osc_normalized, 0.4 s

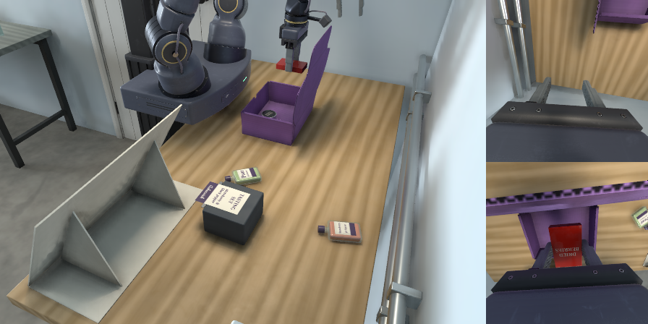R 358 17 1002, -1 0 -100, -1 -100 0, 53. L 462 328 1087, 19 0 -98, -98 -1 -19, 60. Base. Camera 649 -1019 1459, -32 72 -62, 91 41 0

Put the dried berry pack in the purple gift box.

[-0.002, 0.126, -0.652, 0.002, 0.001, 0.034, 0.14, 0.001, 0.003, -0.001, 0.000, 0.000, 0.000, -0.09, 0.000, 0.000, 0.000]
